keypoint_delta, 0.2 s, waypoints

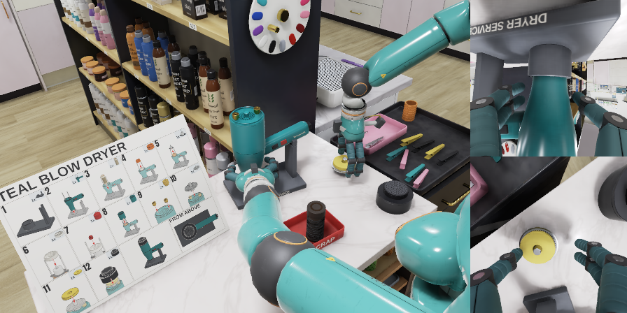R 250 688 861, -1 100 0, 10 1 -100, 81, tips 0 -50 145, 12 48 146, -12 48 147. L -11 650 814, -9 34 94, -100 -1 -9, 74, tips 0 46 145, 12 -45 147, -12 -45 147. Base. Camera 735, -5 60 80, 100 8 0

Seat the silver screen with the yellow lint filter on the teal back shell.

R499495515501500495500500504t500500500i500500500m500500500 L500500500496500500505500500t500500500i500500500m500500500 B500500500
